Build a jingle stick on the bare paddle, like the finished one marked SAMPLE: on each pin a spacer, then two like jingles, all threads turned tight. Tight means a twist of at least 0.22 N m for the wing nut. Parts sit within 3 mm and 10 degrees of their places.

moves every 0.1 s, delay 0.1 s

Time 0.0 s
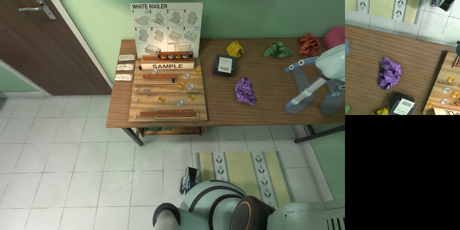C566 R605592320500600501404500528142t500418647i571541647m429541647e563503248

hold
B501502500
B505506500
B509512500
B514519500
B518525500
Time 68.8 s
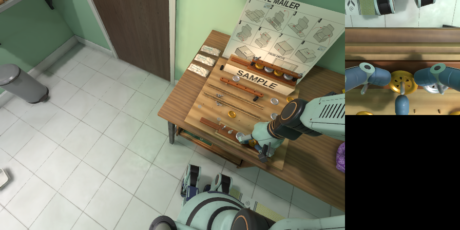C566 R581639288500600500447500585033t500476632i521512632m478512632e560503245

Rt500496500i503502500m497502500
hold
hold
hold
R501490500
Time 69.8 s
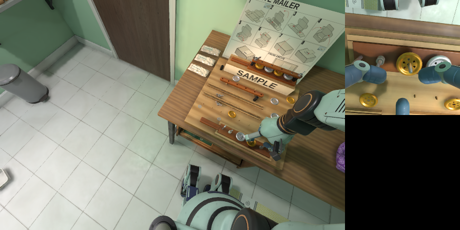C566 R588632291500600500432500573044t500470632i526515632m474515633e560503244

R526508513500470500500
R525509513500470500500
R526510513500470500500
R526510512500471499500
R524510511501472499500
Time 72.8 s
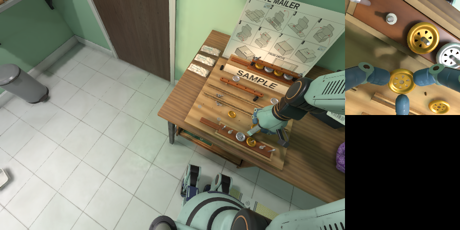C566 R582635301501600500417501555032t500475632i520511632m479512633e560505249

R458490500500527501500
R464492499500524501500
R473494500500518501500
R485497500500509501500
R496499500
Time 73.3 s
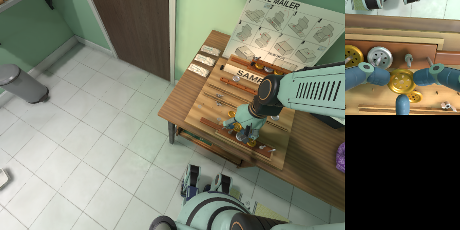C566 R563630301501600500447500585032t500475632i520511632m479512633e557503243

Rt500502499i497498499m504497498
R500500500i498499499m503498498
hold
R499501498
R498502497
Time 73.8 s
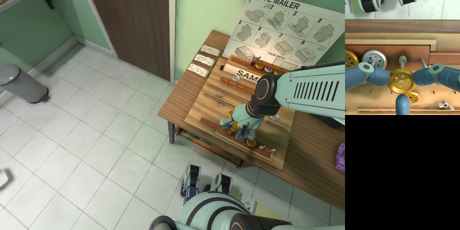C566 R563630301500600500447500585032t500475632i520511633m479512632e557503243

R497502496
R497503496500501500500
R498504498
R499505499
R499506498
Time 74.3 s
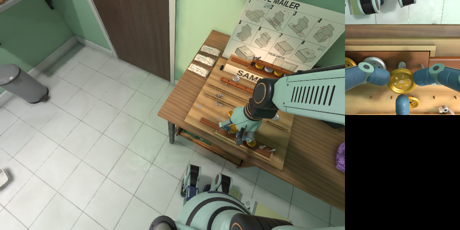C566 R562632299500600500448500585032t500475632i520511633m479512632e557503244

R499506499
R500505500
R500505500
R500506500
R500506500
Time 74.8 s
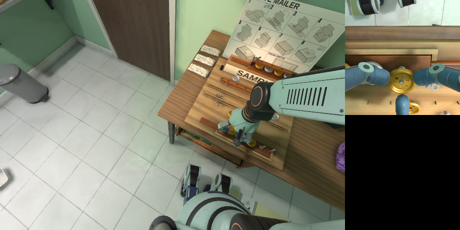C566 R561635299500600500448500585032t500475632i520511632m479512632e557503246

R500506500
R500506500
R500505500
R500505500
R500504500t500501499i499500499m501499499
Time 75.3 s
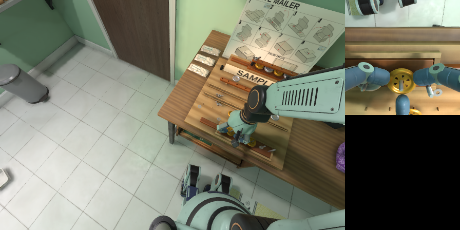C566 R561638299500600500448500585032t500475632i520511632m479512632e557505249

R500503500t500499500i501500500m499500500
Rt500497500i502501500m498501500
Rt500496500i503502500m497502500
Rt500498500i504503500m497502500
hold
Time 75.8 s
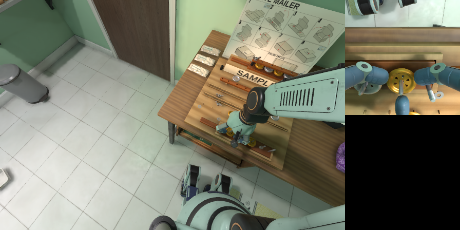C566 R561639299500600500448500585038t500471632i522512632m477513632e558505250

hold
R500494500
R501484500m499501500
R511479504t500498500i502501500m498501500
R527480509
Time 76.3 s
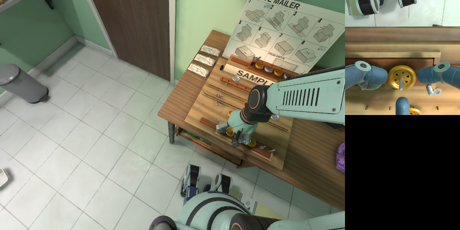C566 R562635299500600500448500585041t500471632i525514632m475514632e557503245

R540488514i501501500
R547498516
R550505517
R550508517
R550509517
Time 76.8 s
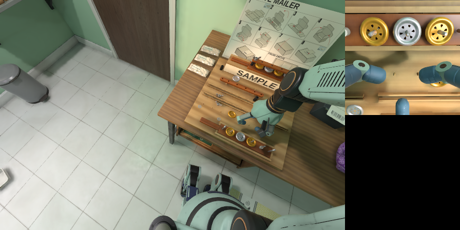C566 R586632307499600500448499585045t500469632i526515633m474515632e564507254

R549508517
R550508517
R548509516500499499500
R540510514
R528511510
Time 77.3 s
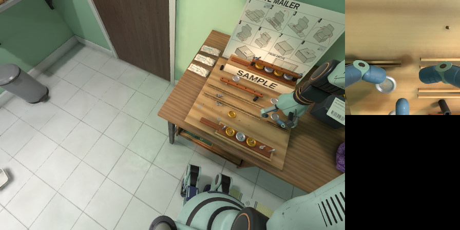C566 R612636316499600500447500585045t500469632i526515633m474515632e576515265

R516509505
R505504502
hold
hold
R500502500
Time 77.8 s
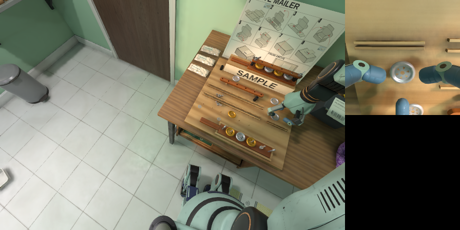C566 R618639319500600500447500585045t500469632i526515632m474515632e579518268

R500507500
R500513499
R500513499
R500510500t500503500i496497500m504498500
R499506500
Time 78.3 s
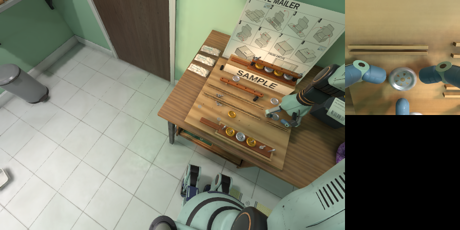C566 R618643318500600500447500585045t500469632i526515632m474515632e580520270

R500504500t500505500i496498500m504498500
Rt500505501i496498500m504498500
R500501500i496498500m499500500
Rt500503500i500500501m499501500
Rt500500499i498499499m503498499
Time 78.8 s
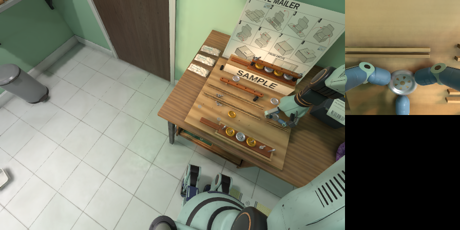C566 R618645318500600500447500585034t500475633i521512633m478513633e581520270

R499500500t500501498i495497497m506497498
R497493497
R493485491i497498498m504498498
R484482479
R474484467
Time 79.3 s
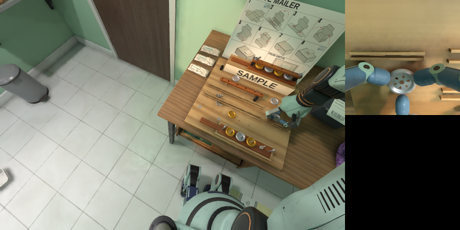C566 R615641315500600500447500585032t500475632i520512632m479512632e579518268

R469486462
R468486460t500503499i497498498
R468486459
R470487462
R475489469
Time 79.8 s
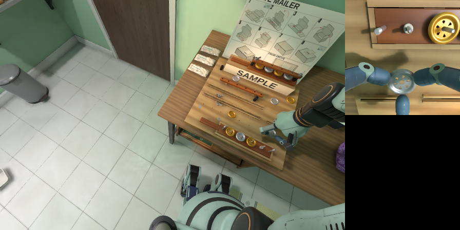C566 R597632292501600501447500585032t500475632i521511632m479512632e562504246

R482492477
R490496487
hold
hold
hold
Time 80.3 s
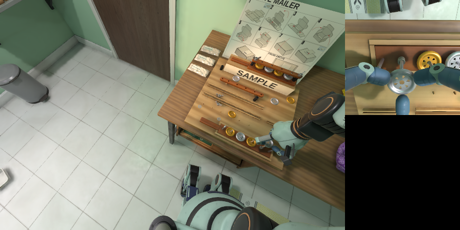C566 R592630285500600500447500585032t500475632i521511632m479512632e558502240

R500500500
R499501498
R498502496i497497498m503497498
R498502496
R498502496
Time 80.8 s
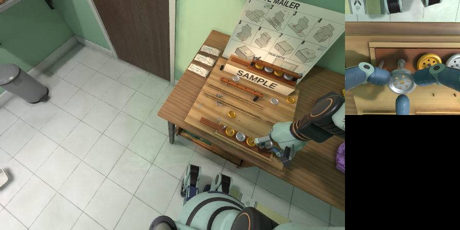C566 R591631284500600500447500585032t500475632i521511632m479512632e558502240

R499504497
R499505498
R499505499
R500505499
R500506499
